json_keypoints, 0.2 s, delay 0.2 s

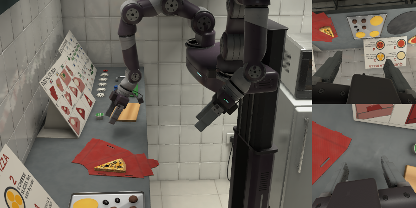R 467 -205 978, 50 4 -86, 7 -100 -1, 74. L 267 416 1232, 67 -11 -73, 36 91 19, 94. Base. Camera 692 1539 1824, -22 -89 -41, -97 24 0
{"right": {"points": [406.6, -209.7, 1081.4, 463.8, -158.3, 978.1, 470.1, -251.7, 977.5]}, "left": {"points": [186.6, 429.6, 1319.9, 287.7, 468.5, 1243.0, 246.9, 364.3, 1221.2]}, "base": [0.0, 0.0, 0.000]}

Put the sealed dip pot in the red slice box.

{"right": {"points": [397.9, -314.0, 1076.0, 454.3, -264.7, 972.5, 462.0, -352.0, 972.2]}, "left": {"points": [186.4, 428.6, 1320.2, 287.6, 467.7, 1243.4, 246.8, 363.5, 1221.4]}}
